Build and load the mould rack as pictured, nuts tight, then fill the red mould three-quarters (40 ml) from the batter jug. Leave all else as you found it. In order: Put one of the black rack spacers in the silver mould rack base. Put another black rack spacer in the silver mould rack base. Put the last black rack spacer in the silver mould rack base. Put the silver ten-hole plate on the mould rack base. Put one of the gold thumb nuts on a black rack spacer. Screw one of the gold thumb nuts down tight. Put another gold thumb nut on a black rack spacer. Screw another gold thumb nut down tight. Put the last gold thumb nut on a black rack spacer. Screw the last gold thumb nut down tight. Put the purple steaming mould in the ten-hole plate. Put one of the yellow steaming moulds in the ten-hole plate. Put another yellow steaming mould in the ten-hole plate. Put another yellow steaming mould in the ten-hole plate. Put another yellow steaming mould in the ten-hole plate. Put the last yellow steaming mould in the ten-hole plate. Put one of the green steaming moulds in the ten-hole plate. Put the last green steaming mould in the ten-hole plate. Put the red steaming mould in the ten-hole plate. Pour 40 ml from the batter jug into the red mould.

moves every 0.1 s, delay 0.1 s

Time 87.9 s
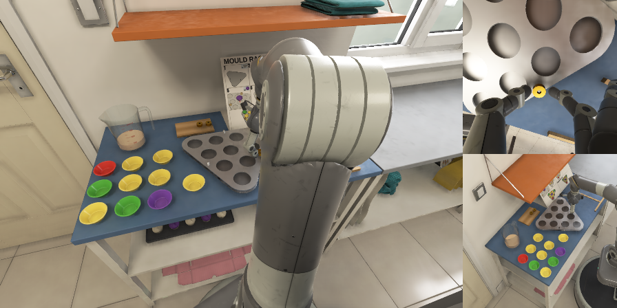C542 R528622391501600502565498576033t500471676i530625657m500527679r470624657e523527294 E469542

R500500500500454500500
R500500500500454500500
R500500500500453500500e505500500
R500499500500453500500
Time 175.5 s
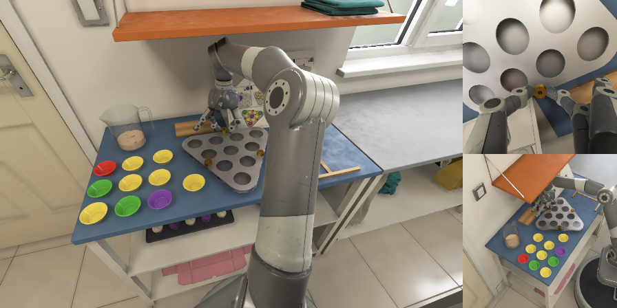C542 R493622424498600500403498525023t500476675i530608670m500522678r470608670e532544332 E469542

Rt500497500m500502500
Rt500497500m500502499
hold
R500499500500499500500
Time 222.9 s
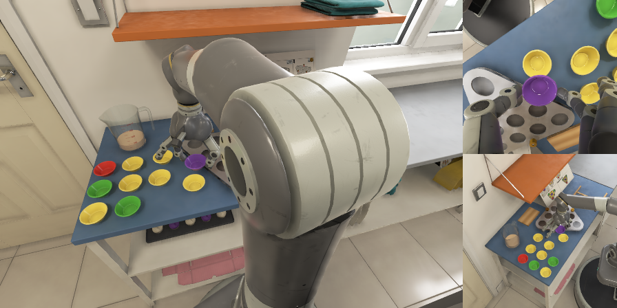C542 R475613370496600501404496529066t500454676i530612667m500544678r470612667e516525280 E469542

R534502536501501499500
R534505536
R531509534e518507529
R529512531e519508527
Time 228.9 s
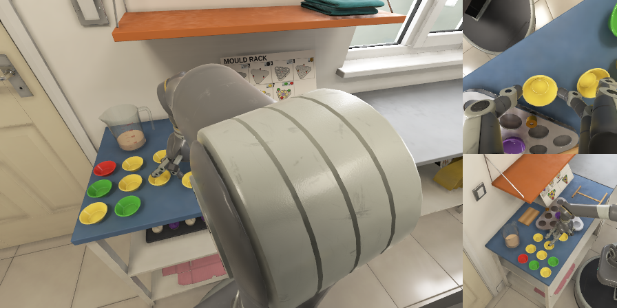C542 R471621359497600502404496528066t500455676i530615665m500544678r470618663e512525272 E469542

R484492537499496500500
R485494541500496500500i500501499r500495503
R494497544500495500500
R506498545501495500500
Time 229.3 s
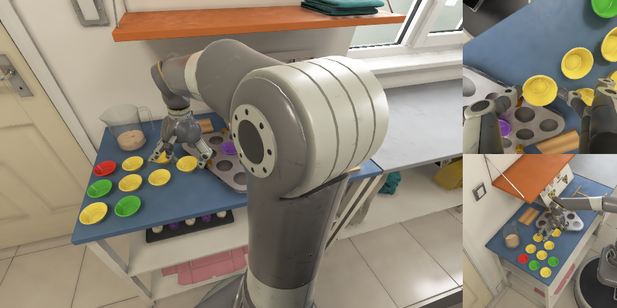C542 R465617375497600501403497522066t500455676i530612667m500544678r470614665e520527296 E469542

R518500543501495500500
R525502540501495500500e515510530
R527502538501495501500
R528502538501495500500
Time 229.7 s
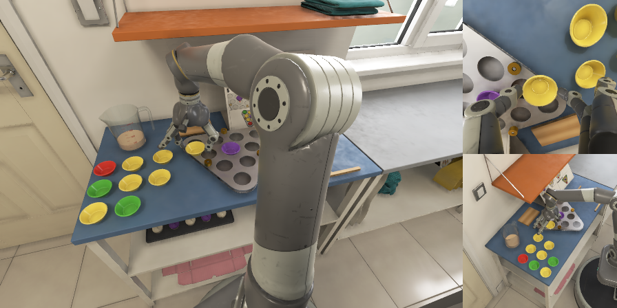C542 R473617394497600501401497515066t500455676i530613667m500544678r470611667e526532312 E469542

R526502536500496500500
R524503533500496500500
R519502525501497500500
R512500517501498499500
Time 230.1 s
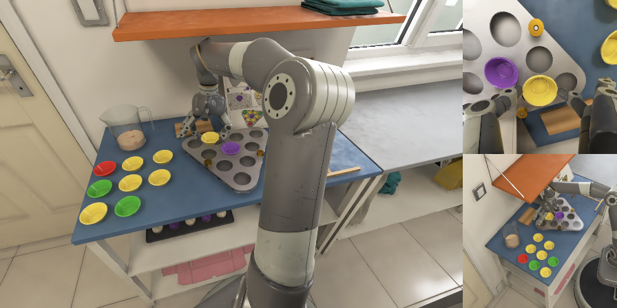C542 R484618409496600500400496508066t500455676i530613667m500544678r470611667e530537322 E469542

R506500508
hold
hold
hold
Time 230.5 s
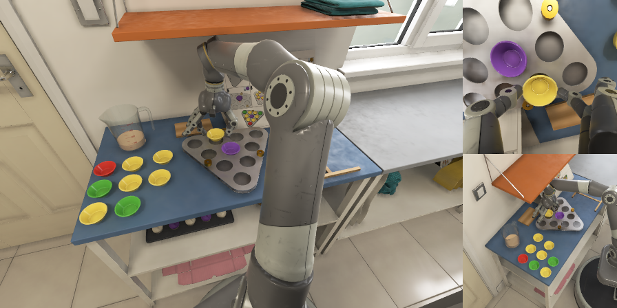C542 R486619412497600500400497507066t500455676i530613667m500544678r470611667e530538323 E469542

R500505500
R500510500
R500512500
R500509500
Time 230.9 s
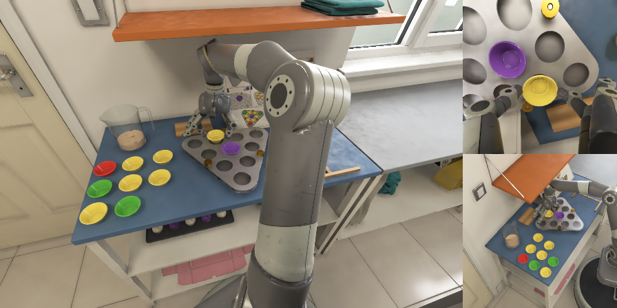C542 R486621412497600501400497507066t500455676i530613667m500544678r470611667e530538324 E469542

R500505500
R500502500t500502500i500503498m500496500r500499501
Rt500501500i500501499m500499500r500500501
Rt500499500i500501500m500501500r500501500
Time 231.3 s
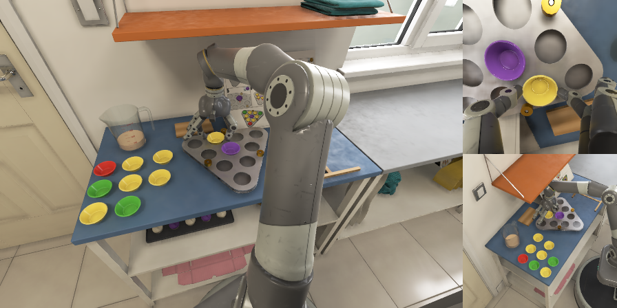C542 R486623412498600501400498507066t500455675i530613666m500544678r470611667e530539324 E469542

R500502500500500501500t500497500m500502500r500500499
Rt500496500m500503500
Ri500499501
Rr500501500
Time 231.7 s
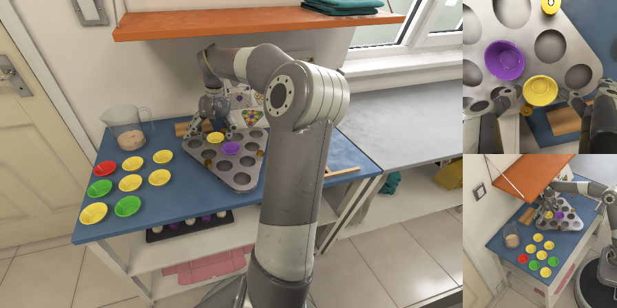C542 R486623412497600501400497507069t500454675i530613667m500547678r470611667e530539324 E469542

Rt500496501
R501500500t500494501m500501500
R500492498t500493501
R497484494
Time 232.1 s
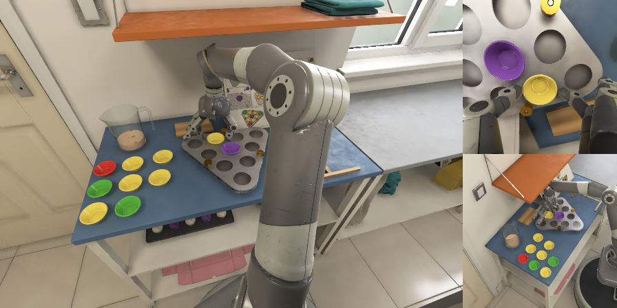C542 R486623412497600500400497507074t500451676i530613667m500548678r470612667e530538323 E469542

R487485481t500498500i500505496m500501500r500505496
R479493468t500501500i500508493r500509493
R474496461t500501500i500508493r500510492e493486472
R472496459500502500500i500507494r500508494
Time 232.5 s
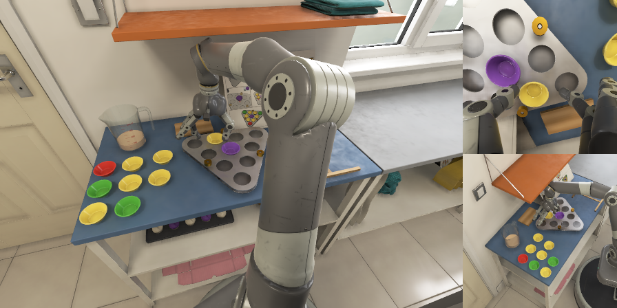C542 R479618402497600501400497507077t500448676i530618663m500548678r470618663e528533314 E469542

R471498463499512500500i500505496r500505496
R469499470499523501500
R474500484500533501500i500502499
R479501495500539500500r500503498
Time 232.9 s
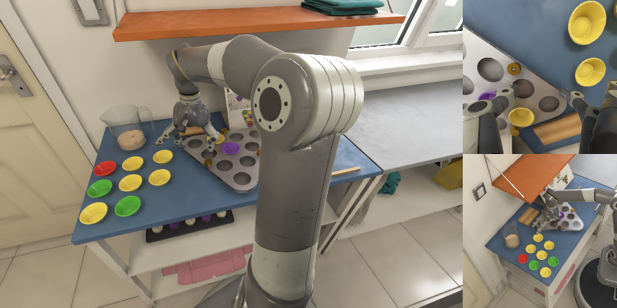C542 R467617387497600502405496531077t500448676i530624657m500548678r470622659e522529305 E469542

R480502501499541501500
R481502502499542501500r500502498
R481501501500542501500r500501499
R480502500500542501500
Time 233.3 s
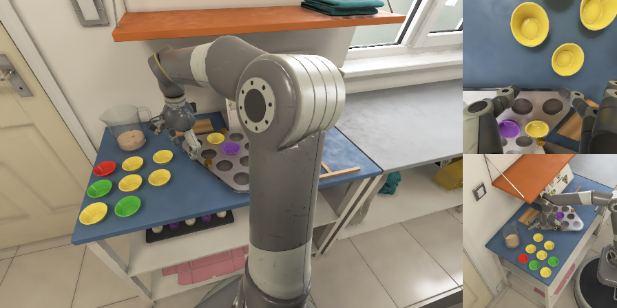C542 R459618387498600503436497577077t500448676i530624658m500548678r470624657e519530308 E469542

R480502501500542500500e492504509
R480502501500543500500e491505510
R480502501500544501500e489505509
R480501500501544501500e488505508
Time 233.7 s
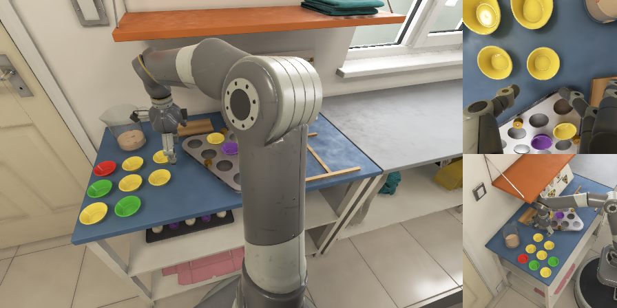C542 R449619387500600503505497600077t500448676i530624658m500548678r470625657e513533313 E469542

R481502501501541500500
R483502501500537500500
R486501501500529501500
R491501500500520501500
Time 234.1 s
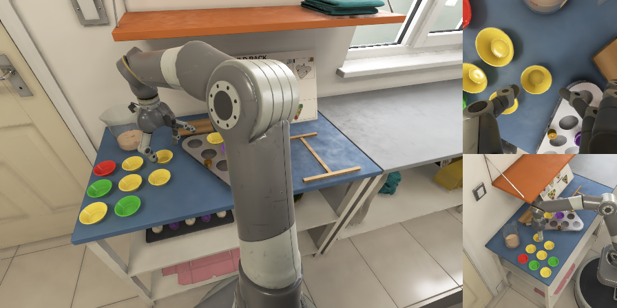C542 R442619387502600503556497582077t500448676i530624658m500548678r470625657e509534315 E469542

R495500500500511500500
R498500500
hold
hold
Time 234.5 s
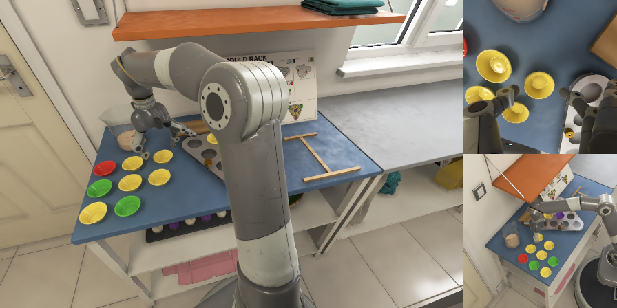C542 R439619387502600502572497570077t500448676i530624658m500548678r470625657e507535316 E469542

R501501500504504504500
R501503499508508507500
R502504497510510508500
R502507498510509508500
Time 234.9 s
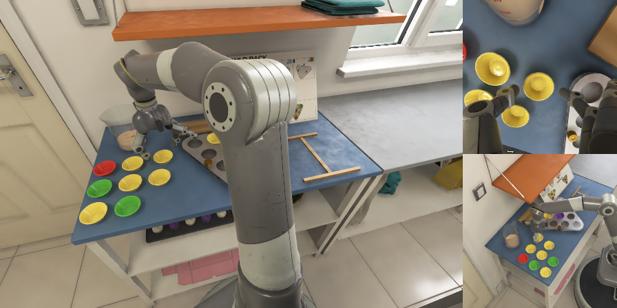C542 R439620387496599510577497564077t500448676i530624658m500549678r470625657e510531309 E469542

R501511498507506505500
R500514499
R500511501
Rt500504500m500496500
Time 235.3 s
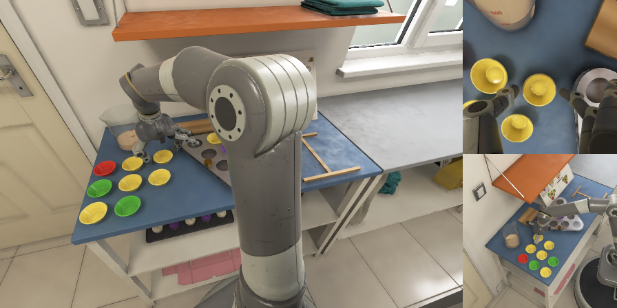C542 R440625387491598518582497557077t500448676i530624658m500549678r470625657e511530305 E469542

Rt500510500m500495500
Rt500505500m500495500
Rt500505500m500495500
Rt500501500m500498500
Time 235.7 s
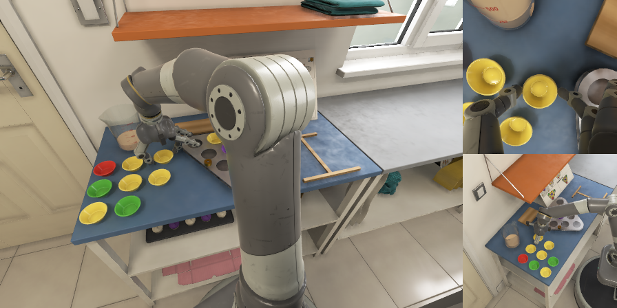C542 R440626387491598518582497557067t500454676i530624658m500544678r470625657e511530305 E469542

Rt500503499i500499501m500495499r500496504
R500498500i500496503r500493506
R501489500t500504499i500495504r500493506
R504481501i500496504m500496500
R518482505i500494505r500495503
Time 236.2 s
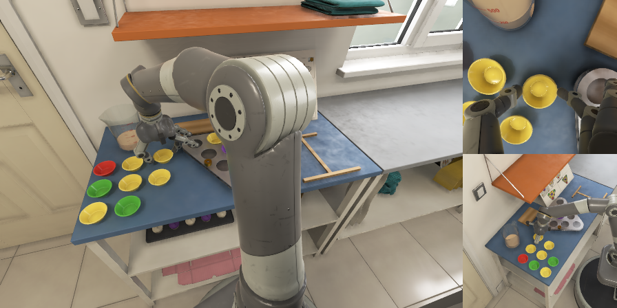C542 R440624387491598518582497557066t500454676i530620661m500544678r470619662e511530304 E469542

R533488510i500495504r500496503
R544492513i500498501m500495500r500495503
R547494514r500496503
R549495515
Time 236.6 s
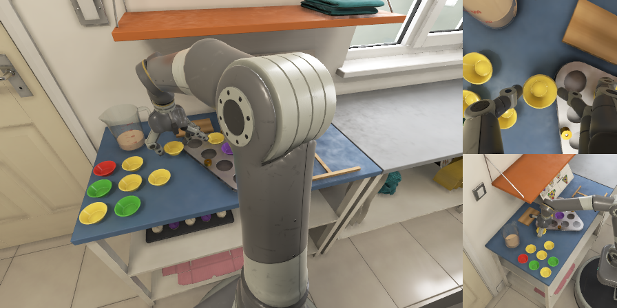C542 R452618391491598519582497557066t500455676i530613667m500544678r470614665e514528299 E469542

R549495515
R549494514
R548495514500501500500
R549495515
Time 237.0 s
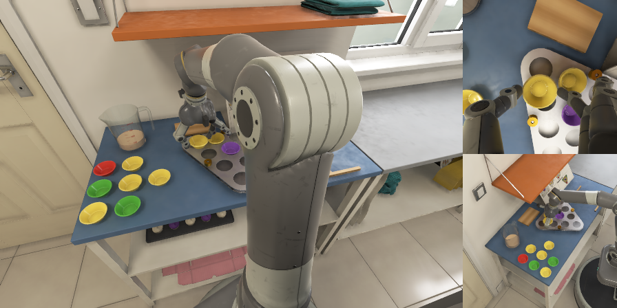C542 R477615399491598518582497558066t500455676i530611668m500544678r470611668e519527296 E469542

R548495515500502499500
R543496515500511499500
R536499515500522500500
R522502512500530500500
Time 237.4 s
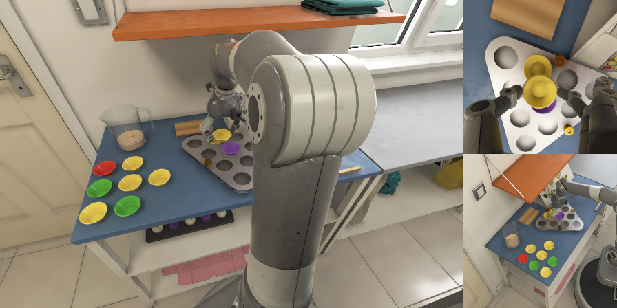C542 R497613406493598519588497547066t500455676i530611668m500544678r470611668e521527298 E469542

R510504510500535499500e502502510
R504504509500537499500
R504504509500537500500
R503505508500536500500
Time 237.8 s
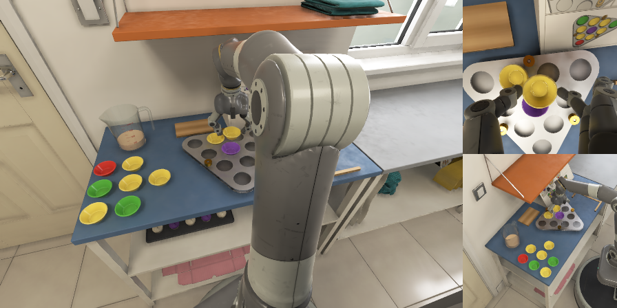C542 R502615410503598520600497495066t500455676i530611668m500544678r470611668e521529303 E469542

R503505509501536499500
R504505509501537500500
R504504509500537500500
R505504509500535500500
